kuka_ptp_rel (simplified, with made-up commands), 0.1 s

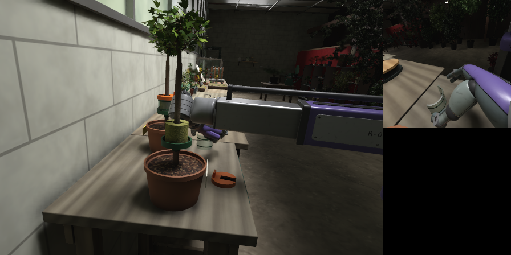R joints -1 90 180 -54 -110 165, 669 -174 922, 29 -67 -68, -92 -39 0, 88, tips 15 -3 122, 24 100 120, 6 99 123, -9 32 78, -18 32 70. Torso joints 553. Base. Camera 507 596 1180, 27 -92 -29, -95 -30 5

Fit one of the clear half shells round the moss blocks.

PTP_REL {A1 0.56, A2 -0.47, A3 3.8, A4 0.07, A5 0.43, A6 0.29}
GRIP(81.2)
SET_thumb({thumb_x 0.1, thumb_y 1.2, thumb_z 0.0})
SET_index({index_x -0.6, index_y -1.3, index_z 0.1})
SET_middle({middle_x 0.0, middle_y -2.4, middle_z 0.0})
